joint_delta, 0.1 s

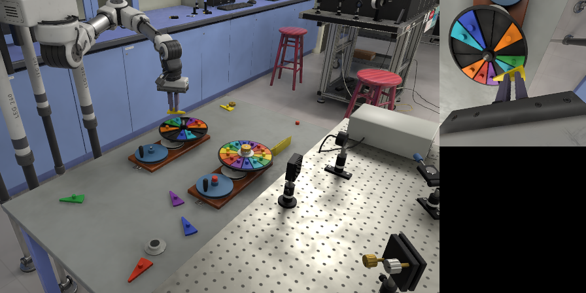R joints -105 101 97 132 -94 -77 48, 517 231 122, 0 0 -100, -96 -27 0, 10. Torso joints 636. Base. Camera 1212 -791 693, -37 77 -52, 89 45 2

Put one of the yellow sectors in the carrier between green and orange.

R529498503541511503443497 B500500500
